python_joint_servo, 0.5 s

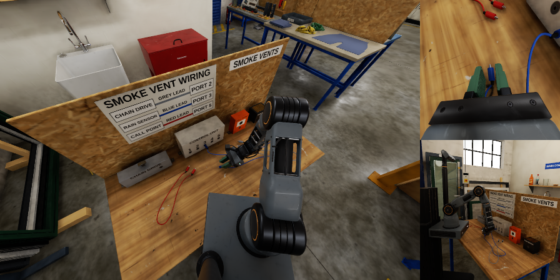R joints 1 50 118 59 58 12, 368 133 39, -31 74 -60, 92 39 1, 22. Torso joints 537. Base. Head 6 54. Camera 12 174 755, 58 6 -81, 10 -99 0
arm.servo_j([0.016, 0.873, 2.066, 1.038, 1.016, 0.211])
arm.gripper.move(0.022)
torso.move(0.537)
base.move(0.000, 0.000, 0.000)
head.move(0.100, 0.949)

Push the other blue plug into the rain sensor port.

arm.servo_j([0.012, 0.927, 2.041, 1.056, 1.002, 0.183])
arm.gripper.move(0.000)
head.move(0.098, 0.947)
